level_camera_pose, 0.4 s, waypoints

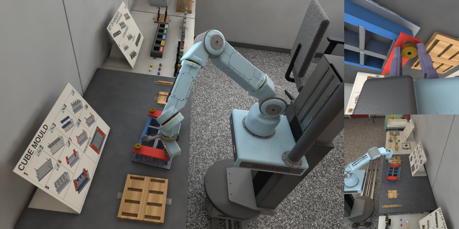R 57 835 606, 1 100 0, 43 0 -90, 27. Base. Camera 928, 7 71 70, 100 -10 0
R514709402501600500543500410027 B500500500

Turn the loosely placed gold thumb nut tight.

R516709402501600500490500400000
